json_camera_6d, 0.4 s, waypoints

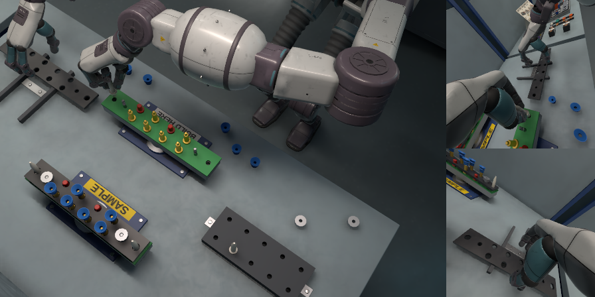R -488 -241 1210, -2 45 89, -59 72 -37, 71, tips 22 12 154, 30 104 155, 6 104 155. L -280 -160 1114, -1 48 88, 100 -8 6, 0, tips 21 -42 153, 24 -69 155, 9 -55 79. Base. Camera 1058, 2 -45 -89
{"right": {"position": [-0.488, -0.241, 1.210], "rotation": [0.808, 0.533, -0.251, -0.589, 0.718, -0.370], "gripper": 0.071, "thumb": [0.022, 0.012, 0.154], "index": [0.030, 0.104, 0.155], "middle": [0.006, 0.104, 0.155]}, "left": {"position": [-0.280, -0.160, 1.114], "rotation": [-0.096, -0.876, 0.472, 0.995, -0.079, 0.055], "gripper": 0.000, "thumb": [0.021, -0.042, 0.153], "index": [0.024, -0.069, 0.155], "middle": [0.009, -0.055, 0.079]}, "base": [0.000, 0.000, 0.000]}

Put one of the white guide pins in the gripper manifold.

{"right": {"position": [-0.488, -0.241, 1.210], "rotation": [0.808, 0.533, -0.252, -0.589, 0.718, -0.371], "gripper": 0.071, "thumb": [0.022, 0.012, 0.154], "index": [0.030, 0.104, 0.155], "middle": [0.006, 0.103, 0.155]}, "left": {"position": [-0.280, -0.156, 1.119], "rotation": [-0.096, -0.876, 0.472, 0.995, -0.078, 0.058], "gripper": 0.001, "thumb": [0.024, -0.057, 0.148], "index": [0.027, -0.055, 0.150], "middle": [0.009, -0.056, 0.078]}, "base": [0.000, 0.000, 0.000]}
